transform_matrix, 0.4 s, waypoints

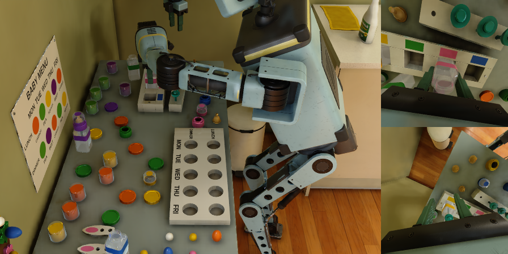R 500 -301 193, 0 -1 -100, -77 64 0, 45. L 551 -52 79, -1 0 -100, -18 98 0, 47. Base. Camera 92 1408 1050, 15 -76 -63, -98 -20 0
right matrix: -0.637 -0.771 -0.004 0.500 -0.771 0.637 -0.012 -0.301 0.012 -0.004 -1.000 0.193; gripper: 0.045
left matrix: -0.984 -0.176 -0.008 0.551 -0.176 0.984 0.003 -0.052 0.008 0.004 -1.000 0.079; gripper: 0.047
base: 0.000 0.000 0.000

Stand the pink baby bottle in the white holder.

right matrix: -0.637 -0.771 -0.004 0.500 -0.771 0.637 -0.012 -0.301 0.012 -0.005 -1.000 0.193
left gripper: 0.065
